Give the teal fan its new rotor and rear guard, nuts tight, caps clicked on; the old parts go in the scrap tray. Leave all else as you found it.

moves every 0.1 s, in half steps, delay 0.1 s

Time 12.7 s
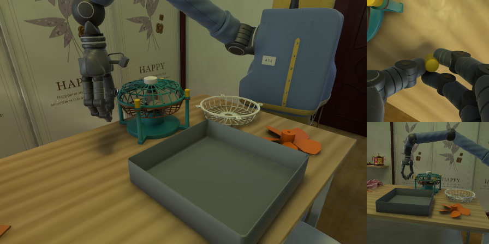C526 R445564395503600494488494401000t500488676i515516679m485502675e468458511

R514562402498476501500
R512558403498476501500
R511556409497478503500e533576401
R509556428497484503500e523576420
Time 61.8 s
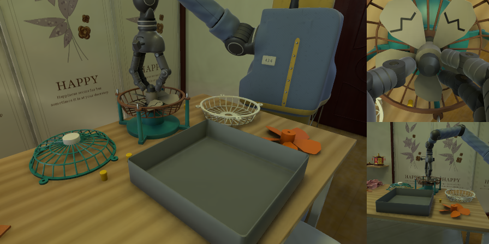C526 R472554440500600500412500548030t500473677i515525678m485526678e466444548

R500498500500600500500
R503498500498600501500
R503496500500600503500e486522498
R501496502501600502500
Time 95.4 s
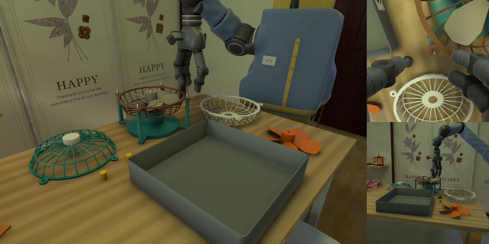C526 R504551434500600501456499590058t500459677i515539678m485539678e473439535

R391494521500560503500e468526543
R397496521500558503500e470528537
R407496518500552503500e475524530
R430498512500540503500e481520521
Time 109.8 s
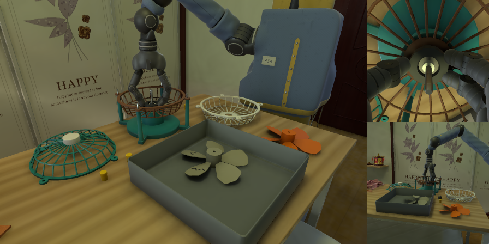C526 R471569441500600500598500518042t500466676i515530678m485531678e467444545

R504496499502398499500
R506496501502398499500
R506496501500400500500
R506496501499400498500e506496498
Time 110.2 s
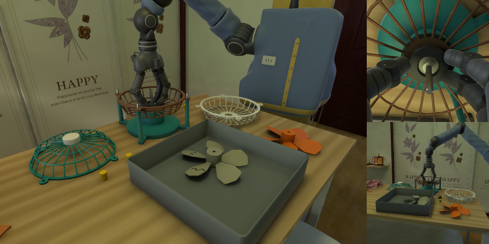C526 R471569441500600501562500579042t500466676i515529678m485531678e471439543

R504496502500400500500e499502498
R504496502502398499500e496504498
R507496502502398499500e497504497
R505496503502400499500e497504497
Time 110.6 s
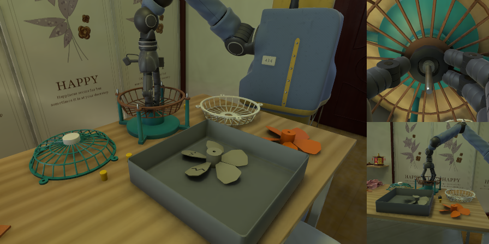C526 R471569440500600500494500600042t500466676i515530678m485531678e472438543

R505496503500400500500e496504498
R505496503500400500500e496504498
R505496503500400500500e497504497
R504496505502398499500e497504497
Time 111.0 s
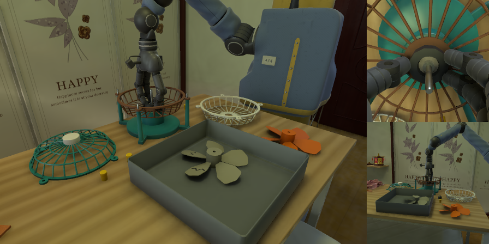C526 R472569440500600500430500571042t500466676i515530678m485531678e472438543

R504496505502400499500e497504497
R503496503500410500500e481522502
R503496503500426500500t500525492i500482495m500481494e461544509
R503496503500452500500t500512497i500492498m500491498e458550508
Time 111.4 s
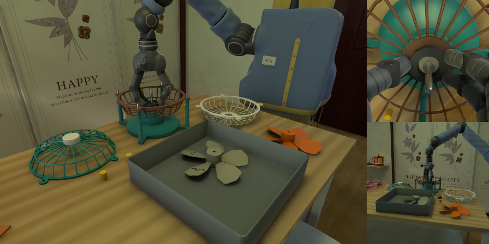C526 R472569440500600500400500509042t500466676i515530678m485531678e471439543

R503496503t500499500i500501500m500501500e470538504
Rt500498500i500502500m500502500e483522501
R503496503t500498500i500503500m500503500
Rt500497500i500503500m500503500
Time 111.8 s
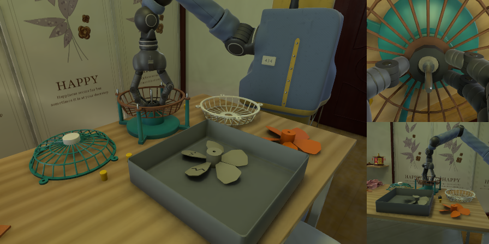C526 R472569441500600500401500487046t500463676i515531678m485532678e465446545

Rt500494500i500508500m500506500
hold
Rt500498500i500505500m500504500
hold
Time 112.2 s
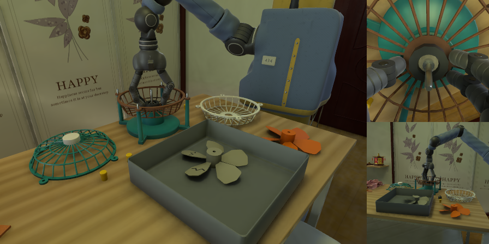C526 R472569441500600500401500488057t500458676i515538678m485537678e465446545

R503498500500520500500e476532502
R502498499500546500500e466546502
R502500499500572500500
R503498497500590503500
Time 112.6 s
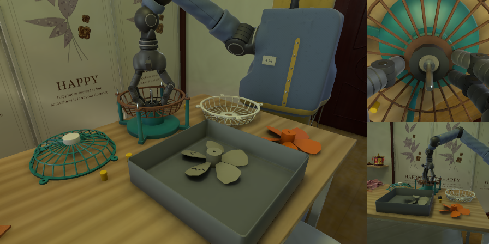C526 R472569441500600500400500503058t500458676i515540678m485539678e462450546

R504496499500598503500
R503496500500600500500e487522500
R501498502500598500500
R501498502500596500500
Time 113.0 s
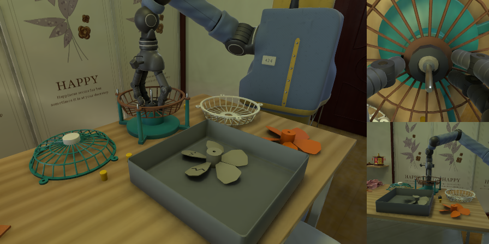C526 R472569440500600500424500565058t500458676i515540678m485539678e459455546

R503498500500594500500e494508499
R503496500500594500500
R504494499500596503500e496508498
R503498500500598503500
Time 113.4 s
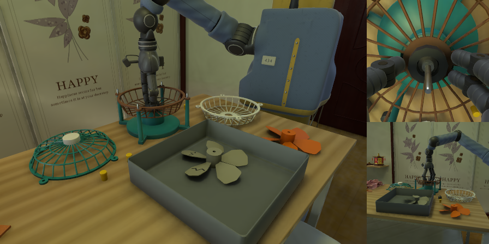C526 R472569441500600500483500598058t500458676i515540678m485539678e457457546

R503498500500600500500
R501498502500600500500e487520500
R501498502500600500500
R503496500501600502500e490516500
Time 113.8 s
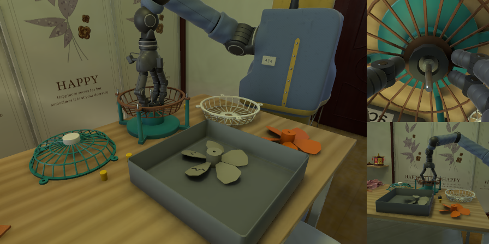C526 R472569441500600500552500586058t500458676i515540678m485539678e455461546

R503498500500600500500
R503496500500600500500e492518499
R503498503500600500500
R503496500501598502500
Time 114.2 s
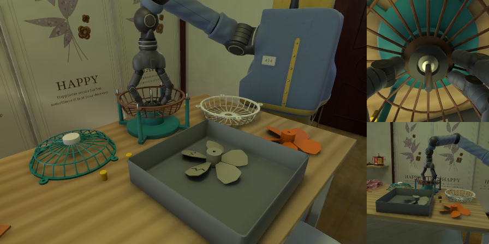C526 R472569441500600500595500530058t500458676i515540678m485539678e453464546

R503496500501598502500e492516496
R503498500500600500500
R504496502498600501500e491514502
R503498503500600500500
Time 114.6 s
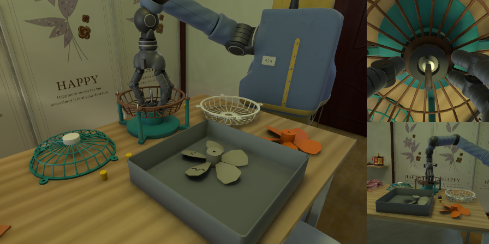C526 R472569441500600500592500460058t500458676i515540678m485539678e452467546

R503496500500596500500e493514498
R503498500500594500500e500502497
R504498499501592502500t500505500i500495500m500495500
R504496499501592502500e496508501
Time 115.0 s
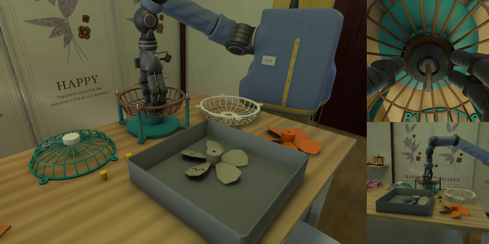C526 R472569441500600500544500410058t500458676i515540678m485539678e451468546

R503498500498592501500t500505500i500495500m500495500e498504501
R501496502498584501500t500500501i500495500m500495500e501496504
R503496500500572500500t500499500i500495500m500495500
R503498500500546500500i500495500m500499500
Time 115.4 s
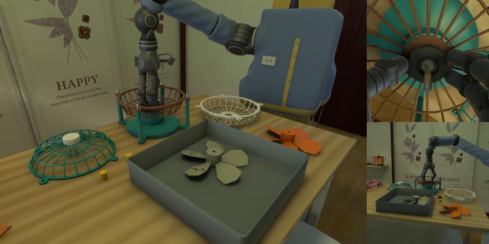C526 R472569441500600500481500402048t500463677i515534678m485534678e451468546

Rt500504499i500499499m500498499
Rt500509499i500496499m500495499
R504496502500498500500t500513497i500493498m500492498
R503496500500478500500t500514497i500490498m500490498
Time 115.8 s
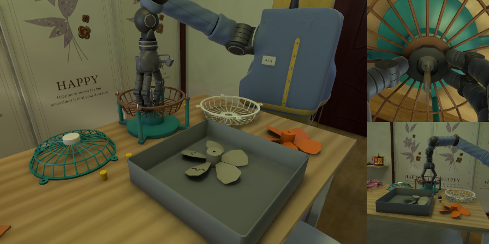C526 R472569441500600500462500408045t500464676i515532678m485532678e451469546

R503496500500452500500t500514496i500488497m500489497e503494500
R503496500500428500500
R503496500500410500500e506488501
R503494500500402500500
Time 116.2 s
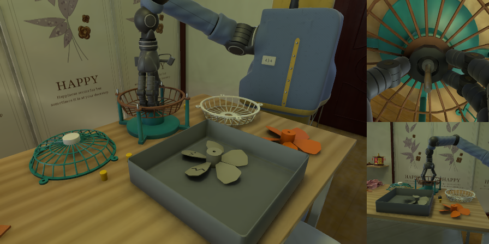C526 R472569441500600500491500400043t500466676i515532678m485531678e451467546

R503494500500400500500e507488499
R503496500500400500500
R503494500500400500500e507486499
R503494500500400500500
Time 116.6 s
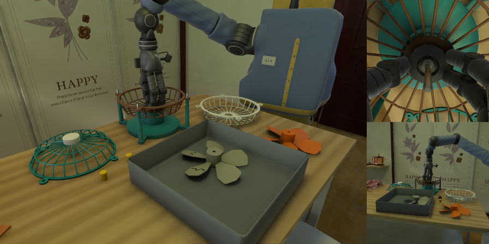C526 R472569441500600500558500419043t500466676i515532678m485531678e453464546

R503496500500400500500e509486498
R503496500500400500500
R503494500500400500500e509486498
R503496500500400500500
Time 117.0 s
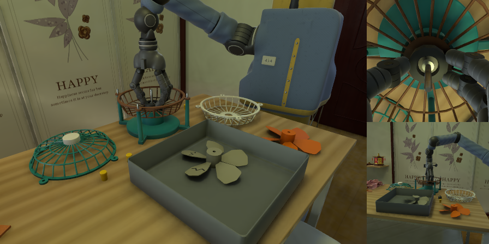C526 R472569441500600500597500477043t500466676i515532678m485531678e455461546

R503496500500400500500e509484498
R503496500500400500500
R503496500500400500500e510484497
R503496500500400500500
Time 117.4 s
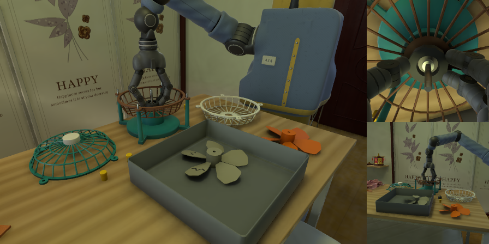C526 R472569441500600500588500547043t500466676i515532678m485531678e457457546

R503496500500400500500e512484498
R503496500500400500500
R503496500500400500500
R503496500500400500500e512484496
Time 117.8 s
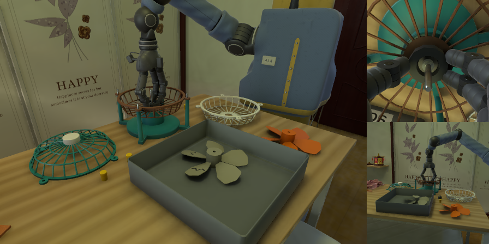C526 R472569441500600500535500594043t500466676i515532678m485531678e460453546

R503496500502400499500
R504496499502400499500e515480493
R503496500500400500500
R503494500500400500500e514480499
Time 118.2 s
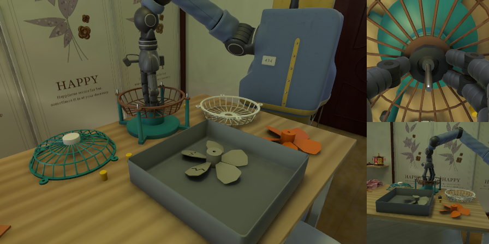C526 R472569441500600501464499593043t500466676i515532678m485531678e463449545

R503496500500400500500
R504496499500398500500e516480495
R503496500500396500500
R503496500500404500500e503496497
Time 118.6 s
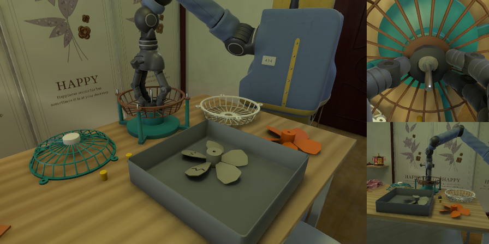C526 R472568441500600500411500546043t500466676i515532678m485531678e466444545

R503496500500418500500e475530504
R503496500500444500500t500507499i500494499m500495499e462548507
Rt500499500i500499500m500499500e468542505
R503494500500494500500t500499500i500502500m500502500
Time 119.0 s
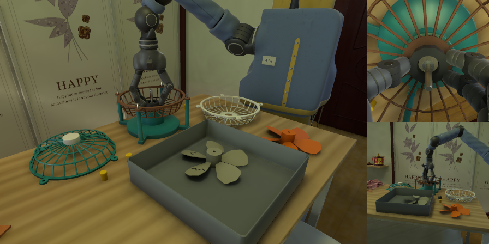C526 R472568441500600500401500490043t500466676i515532678m485531678e464448545

Rt500498500i500503500m500503500
Rt500497500i500504500m500504500
Rt500495500i500505500m500506500
Rt500496500m500506500
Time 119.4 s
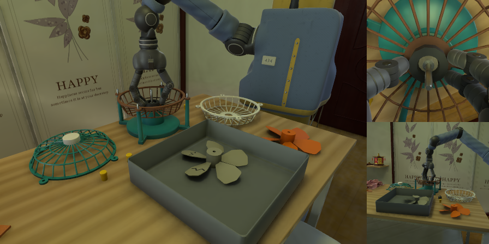C526 R472568441500600500401500487049t500463676i515535678m485534678e462450546

Ri500503500m500504500
R503498500500502500500
R503498500500520500500
R503498500500544500500
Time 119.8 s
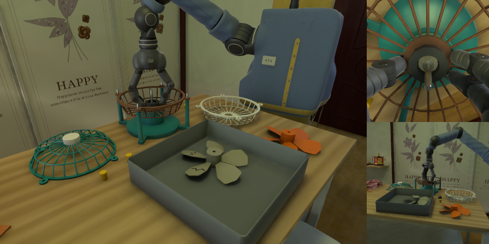C526 R472568441500600500401500488057t500460676i515539678m485539678e462450546

R501498502500570500500
R503498500500588500500
R503498500501598502500
R503498500501600502500e487522497
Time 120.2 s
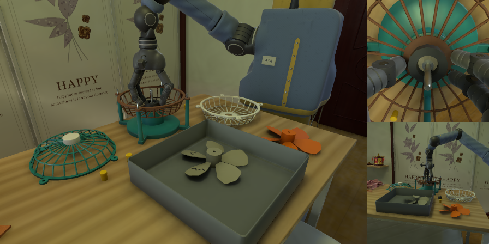C526 R472568441500600500405500533057t500460676i515539678m485539678e460453546

R503498500500602500500
R503498500500600500500e486520501
R501498502501600502500
R503496500500600503500
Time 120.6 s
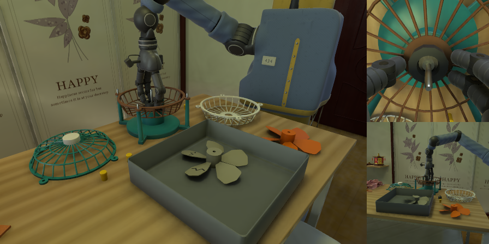C526 R472568441501600500451500587057t500460676i515539678m485539678e457458546

R503498500498600501500e488522502
R503496500500600500500
R503496500500602500500
R503496500501602502500e489520499
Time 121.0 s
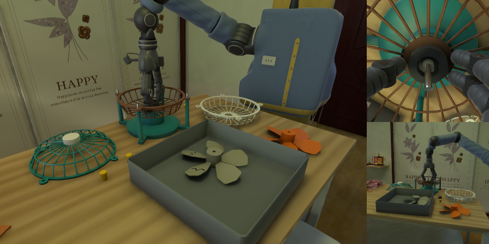C526 R472568441500600500521500598057t500460676i515539678m485539678e455461546

R501498502501600502500
R503496500500600500500e492516499
R503498500500600500500
R501496502501600502500e492516499
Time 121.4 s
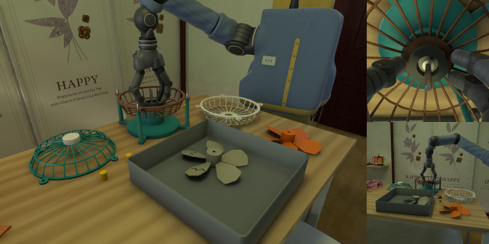C526 R472568441500600500581500559057t500460676i515539678m485539678e453464546

R503498500501600502500
R504496499498600501500e493516501
R504498502498600501500
R503496503500600500500e498504501
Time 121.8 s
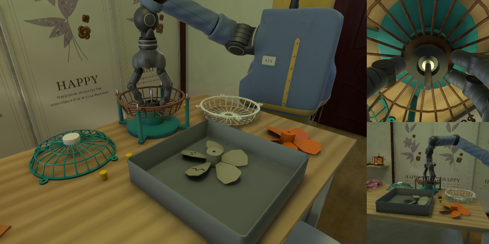C526 R472568441500600500600500491057t500460676i515539678m485539678e452467546

R501498502500596500500e507486499
R503496500500594500500
R506496501500596500500e496506498
R503498500500598500500
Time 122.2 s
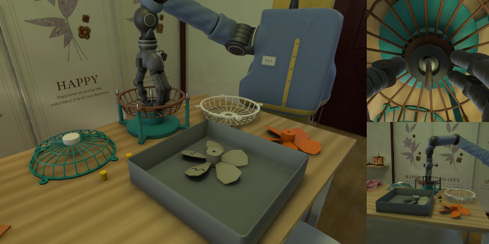C526 R472568441500600500570500429057t500460676i515539678m485539678e452466546

R503498500501598502500t500505500i500495500m500495500e493514498
R503498500500596500500e497508500
R503496500500592500500i500495500e506490501
R503496500500584500500t500505500i500495500m500495500
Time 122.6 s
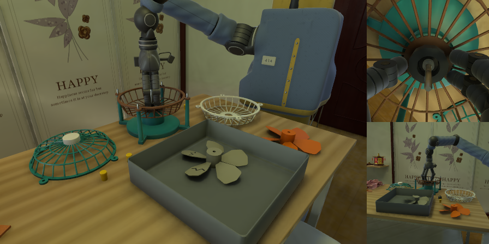C526 R472568441500600500507500400051t500463676i515536678m485536678e451468546

R504496499500570503500t500499500i500495500m500495500
R503498500498542501500t500499500i500495500m500495500
R503496500500516500500t500501500i500501500m500500501
Rt500507499i500497499m500497499
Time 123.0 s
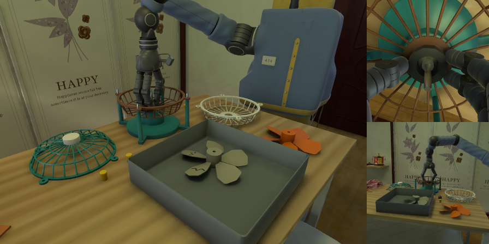C526 R472568441500600500460500408046t500463677i515531678m485532678e451468546

R501498502500498500500t500512497i500493498m500493498
R501498502500476500500t500515496i500489497m500489497
R501496502500450500500
R503496500500424500500m500489497
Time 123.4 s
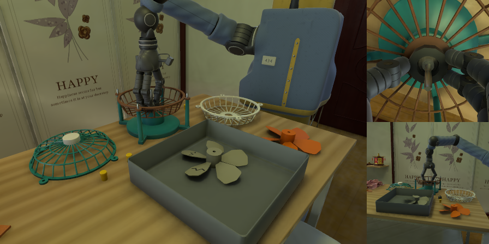C526 R472568441500600500464500407043t500466676i515531678m485532678e451468546

R501496502500408500500e506490501
R501496502500400500500
R503496500500398500500e507486499
R500496500500398500500
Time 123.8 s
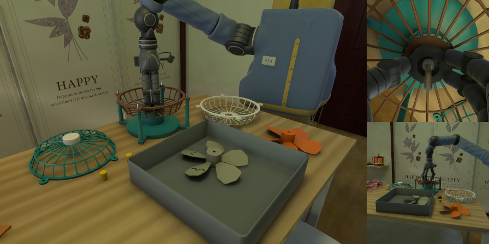C526 R472568441500600500524500403042t500466676i515530678m485532678e452466546

R502496499500400500500e507486499
R503496500500400500500
R503496500500398500500e507486499
R502496499500398500500
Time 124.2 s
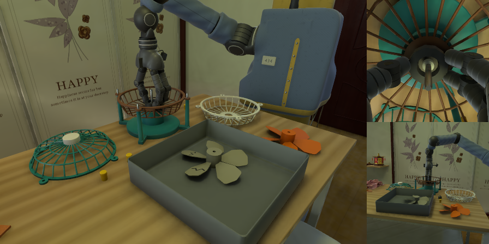C526 R472568441500600500582500443042t500466676i515530678m485532678e454463546

R503496500500400500500e509486498
R503496500500400500500
R503496500500400500500e508484501
R503496500500398500500
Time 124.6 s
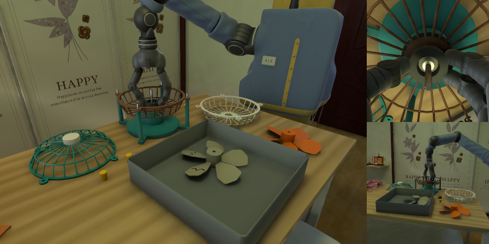C526 R472568441500600500599500513042t500466676i515530678m485532678e456459546

R503496500500398500500e510484500
R503496500499400498500
R504496499500400500500e512484498
R503496500500400500500
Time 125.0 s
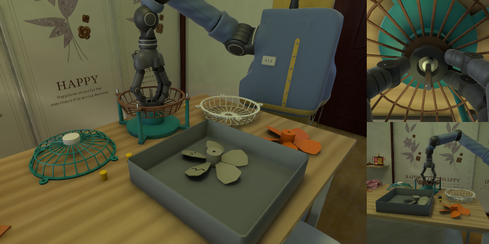C526 R471568441500600500566500575042t500466676i515530678m485532678e458455546

R504496499500400500500e512482496
R503496500502400499500
R504496502502398499500e512482496
R504496502500398500500
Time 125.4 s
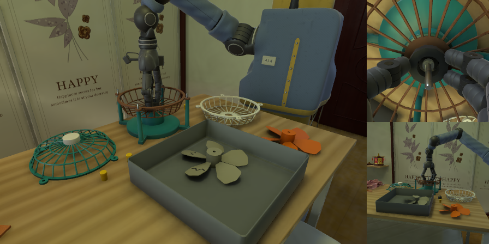C526 R471568441500600500500500600042t500466676i515530678m485532678e461451546

R504496502500400500500e514482499
R504496502500400500500
R504496502500400500500e516480495
R504496502500398500500
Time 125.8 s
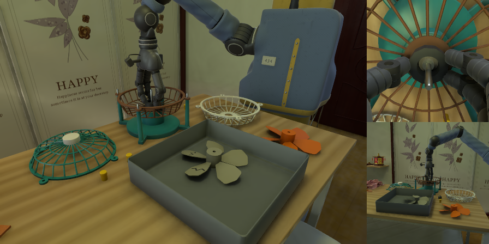C526 R472568441500600500433500574042t500466676i515530678m485532678e465447545

R504496502502398499500
R504496502502406499500e502498496
R504496502500420500500e477528503
R503496503500446500500t500507499i500495499m500494499e464546506
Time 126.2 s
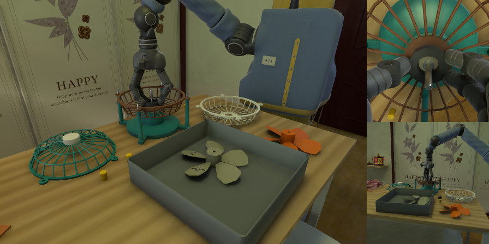C526 R472568441500600500401500512042t500466676i515530678m485532678e467443545

R501496502500474500500t500499500i500499500m500499500e468542505
R501496502500494500500t500498500i500501500m500501500
Rt500498500i500503500m500503500
Rt500497500i500504500m500504500
